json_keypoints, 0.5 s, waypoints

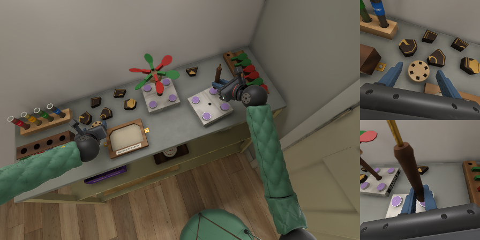R 776 28 975, 69 51 -52, 60 -80 0, 18. L 613 576 915, 68 28 -68, 38 -93 0, 79. Base. Camera 280 160 1696, 41 4 -91, -2 -100 -5
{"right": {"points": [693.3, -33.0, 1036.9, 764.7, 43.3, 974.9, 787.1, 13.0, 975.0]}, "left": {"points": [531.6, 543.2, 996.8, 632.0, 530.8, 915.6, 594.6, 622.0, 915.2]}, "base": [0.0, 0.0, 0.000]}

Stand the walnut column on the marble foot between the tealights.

{"right": {"points": [639.4, -11.4, 1003.8, 708.6, 65.4, 941.1, 727.8, 42.4, 941.2]}, "left": {"points": [531.5, 543.4, 997.2, 631.9, 530.9, 916.0, 594.5, 622.2, 915.6]}, "base": [-0.1, 0.0, 0.000]}
